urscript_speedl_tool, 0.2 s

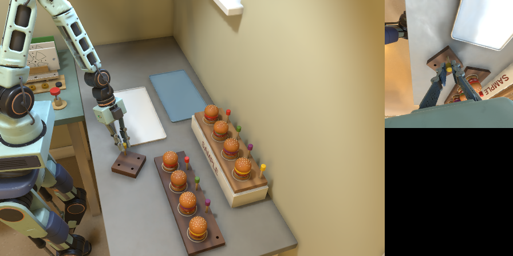R -220 962 916, 26 94 -21, 63 -1 77, 16. Base. Camera 1044, 3 69 73, 100 -4 0

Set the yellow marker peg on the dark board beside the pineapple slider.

speedl(in_tool([-0.003, 0.000, -0.009, 0.00, 0.00, 0.00]), a=5)
rq_move(236)
set_base([0.000, 0.000, 0.00])
